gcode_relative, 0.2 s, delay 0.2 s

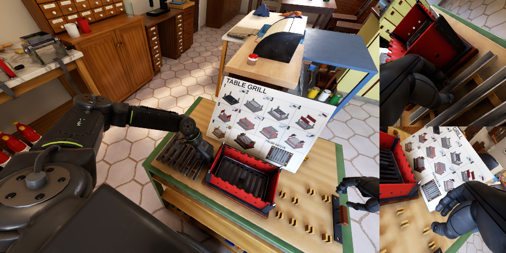R 434 -260 214, 9 6 -99, 81 58 11, 18, tips 13 24 104, 20 55 106, 6 55 106, -8 34 55, -18 33 49. L 435 148 38, 0 0 -100, 0 100 0, 10, tips 13 -27 105, 20 -50 106, 5 -50 105, -8 -34 52, -17 -33 47. Base. Head 29 49. Camera 121 38 641, 57 33 -75, 49 -87 0

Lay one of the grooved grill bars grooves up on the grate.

T2 G91 G1 X-0.5 Y-0.2 Z27.3 A0.0 B0.0 C0.0 S0.0
T2 M100 (ring) 0.0 0.1 -1.1
T2 M100 (little) 0.0 -0.1 -1.1
